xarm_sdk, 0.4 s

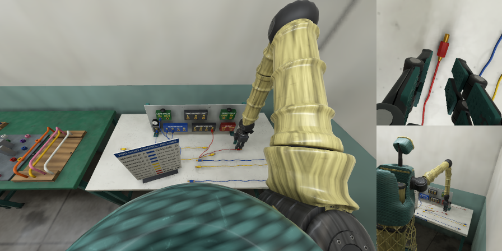R 508 -519 76, -1 -7 -100, -97 24 0, 30. Base. Head -16 49. Camera 125 -23 873, 63 -18 -75, -28 -96 0
arm.set_servo_cartesian([507.7, -518.8, 75.7, -179.8, -4.1, -104.1])
arm.set_gripper_position(229)
base.move(0.0, 0.0, 0.0)
head.move(-16.2, 48.9)

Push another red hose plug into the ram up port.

arm.set_servo_cartesian([507.1, -518.9, 46.3, -179.9, -4.1, -104.3])
